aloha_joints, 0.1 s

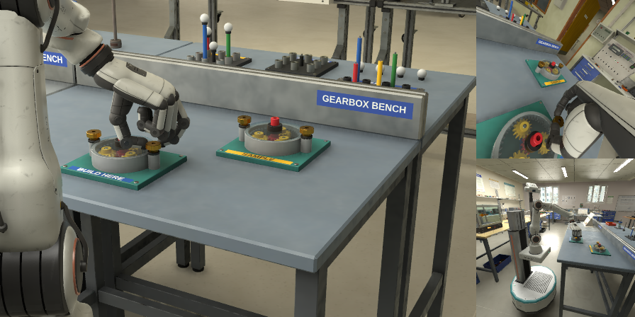R joints -40 1 111 -68 86 81, 512 190 46, 5 -3 -100, 64 -77 5, 5, tips 24 48 154, 27 86 155, 9 64 89, -15 61 79, -31 59 72. Torso joints 328. Base. Camera -458 -686 536, 76 53 -36, 57 -82 0
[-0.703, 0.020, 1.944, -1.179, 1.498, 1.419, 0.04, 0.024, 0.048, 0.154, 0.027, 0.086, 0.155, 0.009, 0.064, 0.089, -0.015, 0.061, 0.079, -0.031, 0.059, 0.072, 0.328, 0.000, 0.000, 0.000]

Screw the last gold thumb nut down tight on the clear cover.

[-0.701, 0.027, 1.933, -1.181, 1.571, 1.443, 0.00, 0.027, 0.067, 0.144, 0.029, 0.069, 0.146, 0.009, 0.064, 0.089, -0.015, 0.062, 0.079, -0.031, 0.059, 0.072, 0.328, 0.000, 0.000, 0.000]
